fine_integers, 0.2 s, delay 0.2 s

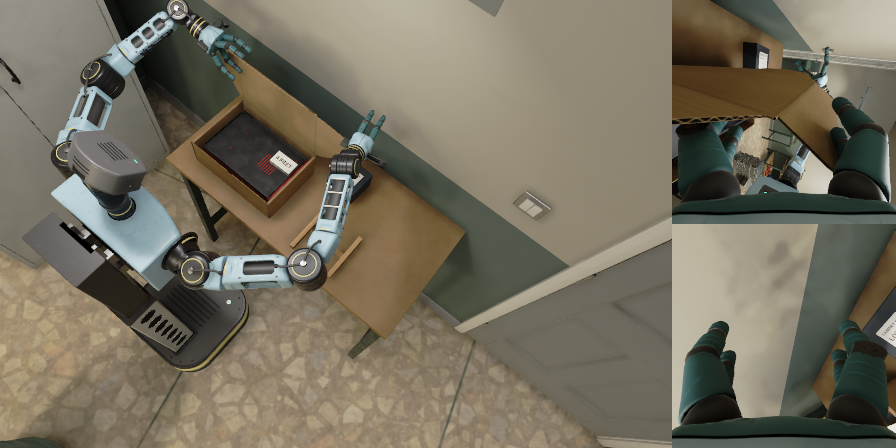R 706 -307 302, 87 18 -47, -46 -10 -88, 112, tips 19 -66 131, 19 66 131, -19 66 131, -19 -66 131. L 607 132 353, 11 -93 -36, 12 -35 93, 98, tips 19 58 131, 19 -56 131, -19 -58 131, -19 63 129. Base. Camera -50 -628 1486, 35 17 -92, 62 -78 10
70571,-30717,30209,-16828,13623,-8228,11170,1857,-6555,13135,1857,6601,13099,-1857,6590,13138,-1857,-6601,13098,60667,13207,35276,19315,1874,305,9814,1872,5801,13138,1857,-5633,13123,-1857,-5750,13113,-1857,6325,12921,0,0,0

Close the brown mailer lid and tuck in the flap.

70738,-30674,30110,-16847,13631,-8220,11170,1857,-6561,13132,1857,6614,13124,-1857,6580,13167,-1857,-6615,13123,59254,13343,30449,18954,-1293,2230,10099,1871,5802,13143,1857,-5933,13076,-1857,-5785,13104,-1857,5283,13254,8,4,2
